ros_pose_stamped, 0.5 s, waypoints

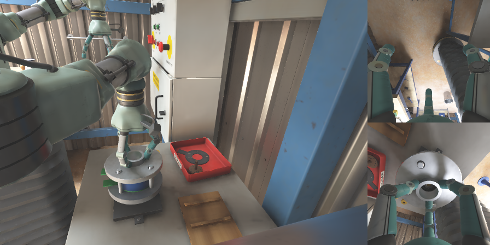R 367 -366 155, -1 0 -100, -95 30 1, 46, tips 0 -30 146, 26 16 146, -28 17 146. L 439 220 329, 0 0 -100, 21 -98 0, 142, tips 0 82 147, 71 -41 147, -71 -41 147. Base. Camera 235 -782 462, 51 74 -43, 84 -54 5
right_pose: {position: {x: 0.3671, y: -0.3661, z: 0.1551}, orientation: {x: 0.590, y: -0.807, z: -0.002, w: 0.002}}
right_gripper: {position: 0.0461}
right_thumb: {thumb_x: 0.0000, thumb_y: -0.0304, thumb_z: 0.1460}
right_index: {index_x: 0.0259, index_y: 0.0159, index_z: 0.1458}
right_middle: {middle_x: -0.0277, middle_y: 0.0169, middle_z: 0.1464}
left_pose: {position: {x: 0.4390, y: 0.2197, z: 0.3290}, orientation: {x: -0.994, y: -0.106, z: 0.001, w: 0.000}}
left_gripper: {position: 0.1421}
left_thumb: {thumb_x: 0.0000, thumb_y: 0.0820, thumb_z: 0.1466}
left_index: {index_x: 0.0711, index_y: -0.0410, index_z: 0.1465}
left_middle: {middle_x: -0.0711, middle_y: -0.0410, middle_z: 0.1465}
base: {forward: 0.0000, left: 0.0000, turn_left: 0.000}

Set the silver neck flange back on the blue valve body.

right_pose: {position: {x: 0.3668, y: -0.3657, z: 0.1471}, orientation: {x: 0.591, y: -0.807, z: -0.002, w: 0.001}}
right_gripper: {position: 0.0316}
right_thumb: {thumb_x: 0.0000, thumb_y: 0.0016, thumb_z: 0.1291}
right_index: {index_x: -0.0141, index_y: -0.0052, index_z: 0.1188}
right_middle: {middle_x: 0.0136, middle_y: -0.0084, middle_z: 0.1173}
left_pose: {position: {x: 0.4386, y: 0.2203, z: 0.3291}, orientation: {x: -0.994, y: -0.106, z: 0.000, w: -0.001}}
base: {forward: -0.0001, left: 0.0000, turn_left: 0.000}
